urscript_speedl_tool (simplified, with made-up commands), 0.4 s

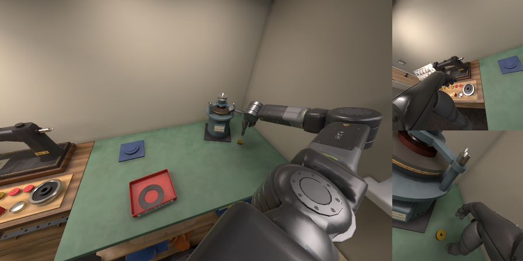R 290 531 627, 0 100 0, 39 0 92, 70, tips 15 4 124, 24 89 126, 6 89 126, -10 40 66, -21 39 60. L -478 227 196, 0 100 0, 69 0 -72, 96, tips 15 12 123, 21 -106 124, 4 -106 125, -13 -107 122, -28 -104 102. Base. Head -44 40. Camera 646, 0 65 76, 100 -1 0

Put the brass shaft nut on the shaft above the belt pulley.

right: speedl(in_tool([-0.005, -0.003, 0.139, 0.01, 0.00, 0.04]), a=5)
right: rq_move(69)
right: set_thumb([0.000, 0.000, 0.000])
right: set_index([0.000, 0.000, 0.000])
right: set_middle([0.000, 0.000, 0.000])
right: set_ring([0.000, 0.000, 0.000])
right: set_little([0.000, 0.000, 0.000])
left: speedl(in_tool([0.000, -0.001, 0.001, 0.00, 0.00, 0.00]), a=5)
left: rq_move(0)
left: set_thumb([0.000, 0.000, 0.000])
left: set_index([0.000, 0.000, 0.000])
left: set_middle([0.000, 0.000, 0.000])
left: set_ring([0.000, 0.000, 0.000])
left: set_little([0.000, 0.000, 0.000])
set_base([0.000, 0.000, 0.000])
set_head([0.00, 0.00])
